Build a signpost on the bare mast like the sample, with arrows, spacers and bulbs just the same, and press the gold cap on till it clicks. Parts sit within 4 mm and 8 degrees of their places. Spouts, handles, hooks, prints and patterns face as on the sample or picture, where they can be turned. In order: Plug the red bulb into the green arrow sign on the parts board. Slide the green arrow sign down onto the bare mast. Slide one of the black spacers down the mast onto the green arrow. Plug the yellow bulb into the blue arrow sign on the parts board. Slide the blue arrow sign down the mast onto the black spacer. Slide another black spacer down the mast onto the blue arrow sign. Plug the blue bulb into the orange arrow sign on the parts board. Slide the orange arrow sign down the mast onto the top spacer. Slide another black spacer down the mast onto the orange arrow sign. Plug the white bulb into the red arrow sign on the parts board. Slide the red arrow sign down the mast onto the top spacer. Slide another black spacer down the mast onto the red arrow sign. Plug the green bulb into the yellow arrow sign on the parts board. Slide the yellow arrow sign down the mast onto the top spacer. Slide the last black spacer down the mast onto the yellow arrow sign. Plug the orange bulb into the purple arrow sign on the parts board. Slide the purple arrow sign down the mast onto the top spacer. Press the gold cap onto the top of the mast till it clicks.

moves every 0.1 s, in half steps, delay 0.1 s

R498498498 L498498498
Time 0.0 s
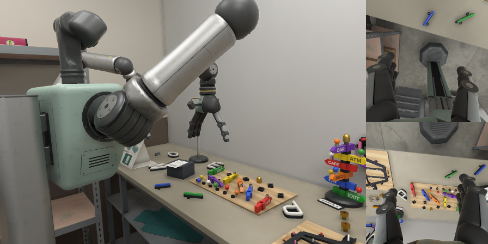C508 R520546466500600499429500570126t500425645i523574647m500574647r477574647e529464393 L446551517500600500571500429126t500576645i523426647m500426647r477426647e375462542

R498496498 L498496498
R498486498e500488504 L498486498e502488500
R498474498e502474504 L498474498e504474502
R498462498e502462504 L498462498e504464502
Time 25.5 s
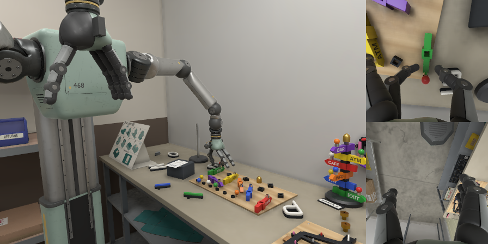C508 R452504369499600500563501577126t500425645i523574647m500574647r477574647e379422353 L541610581500600500437500577032t500525645i523398629m500476646r477398629e497475584

L500520498t500492498i500503503m500512497r500501502
L500522500t500500501i500499500m500500501r500499500
L498520500t500500501m500498501
L496514500t500502501
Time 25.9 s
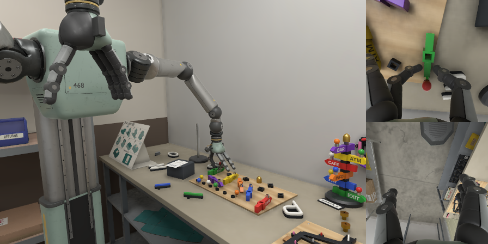C508 R452504369499600500563500577126t500425645i523574647m500574647r477574647e379422353 L542615580500600500437500577023t500522644i523398630m500481646r477397629e500478582

L498508500
hold
hold
hold
Lt500496500m500504500
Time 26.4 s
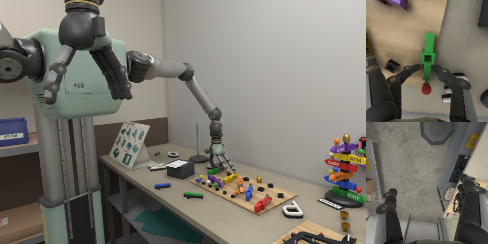C508 R452504369499600500563500577126t500425645i523574647m500574647r477574647e379422353 L542617580500600500437500577027t500523645i523399630m500478647r477397629e501479581

Lt500495500m500505500
Lt500495500m500505500
Lt500495500m500505500
Lt500495500m500505500
Lt500495500m500505500
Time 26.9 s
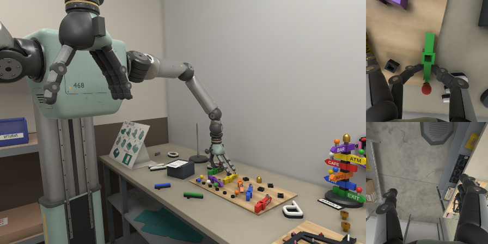C508 R452504369499600500563501577126t500425645i523574647m500574647r477574647e379422353 L542617580500600500437500577017t500518645i523399630m500483647r477397629e501479581

Lt500495500m500505500
Lt500494497i500499499m500510496r500501501
Lt500481491i500502501m500529484r500503503
Lt500471482i500505504m500543469r500506505
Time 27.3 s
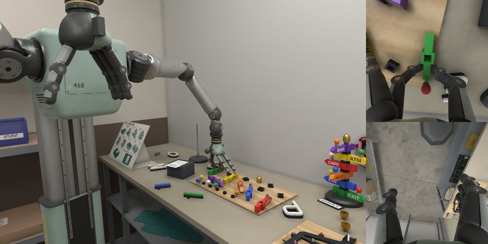C508 R452504369499600500563500577126t500425645i523574647m500574647r477574647e379422353 L542617580500600500437500577011t500515645i523399630m500486647r477397629e501479581

L496490500t500468480i500507505m500545465r500508506
L496476500i500505504m500545465r500506505
L498458500i500503502m500546465r500506505
L498444502500504498500t500470482i500501501r500507505e469476523
